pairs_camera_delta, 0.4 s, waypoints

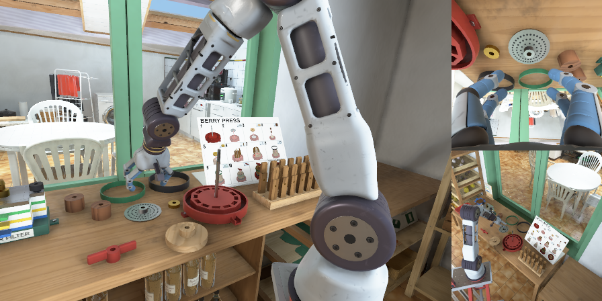R -238 88 772, -34 65 68, -85 10 -52, 73, tips 18 -45 147, 18 44 146, -18 44 146, -18 -44 146. Camera 437, 7 -96 -28

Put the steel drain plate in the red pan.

position x=-15 y=+49 z=+12 rotation rx=+4.1 ry=+7.8 rz=+5.3 grip=+1 thumb thumb_x=+0 thumb_y=+0 thumb_z=+0 index index_x=+0 index_y=+1 index_z=+0 middle middle_x=+0 middle_y=+1 middle_z=+0 ring ring_x=+0 ring_y=-1 ring_z=+0
